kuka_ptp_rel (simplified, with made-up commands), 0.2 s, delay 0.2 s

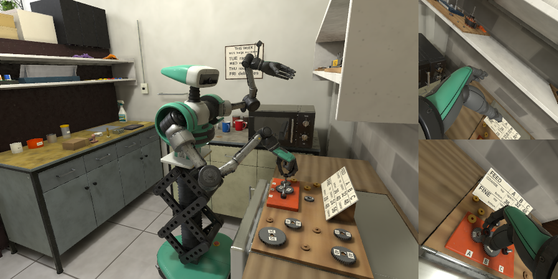R joints 46 18 -44 108 14 -96 46, 522 -39 944, 3 -1 -100, 100 2 3, 17, tips 16 29 124, 24 60 126, 6 63 125, -10 43 56, -22 41 51. L joints 92 50 -28 121 53 -107 120, 470 211 1399, 73 -55 -41, -59 -81 4, 96, tips 15 12 123, 21 -106 124, 4 -106 125, -13 -107 122, -28 -104 102. Torso joints 273. Base. Camera 593 -1080 1409, -39 88 -28, 92 40 -3

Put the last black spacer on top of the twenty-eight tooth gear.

R: PTP_REL {A1 -0.93, A2 0.21, A3 -0.42, A4 -0.57, A5 -0.66, A6 1.42, A7 0.23}
R: GRIP(2.7)
